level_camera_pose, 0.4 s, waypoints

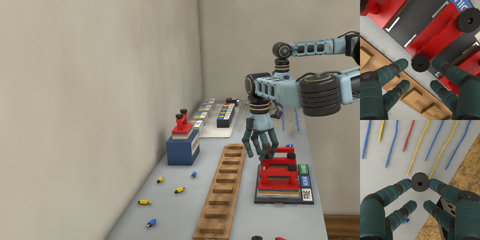R 402 463 2075, 0 100 0, 98 0 21, 22, tips 19 -19 131, 19 20 131, -19 13 129, -19 -13 130. L 220 492 1503, 0 100 0, 56 0 -83, 34, tips 19 25 131, 19 -25 131, -19 -24 131, -19 24 131. Base. Camera 596, -2 24 97, 100 6 0
R601616769500600500598500521022t500500500i500500500m500500500r500500500 L555623626500600500556500417034t500500500i500500500m500500500r500500500 B500500500

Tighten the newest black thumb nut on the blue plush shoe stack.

R601616769500600500598500521006t500504499i500493498 L559623624500600500600500502034m500499500r500501500
